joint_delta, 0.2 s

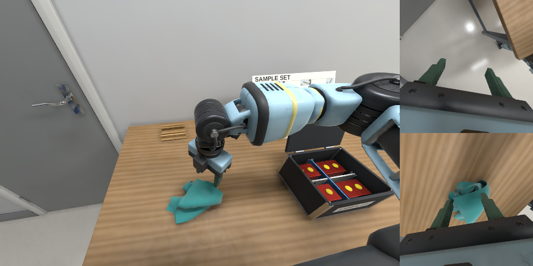R joints 126 29 -99 113 -85 83 -42, 430 -86 99, 1 -1 -100, -81 -59 0, 60. L joints 118 81 -76 117 -83 104 -12, 398 422 179, 0 0 -100, -76 -65 0, 85. Torso joints 408. Base. Head -11 41. Camera 195 -16 482, 74 -14 -66, -19 -98 0

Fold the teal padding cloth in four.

R490443507450499501478500 L500500500501501500501500 B500500500 E501500
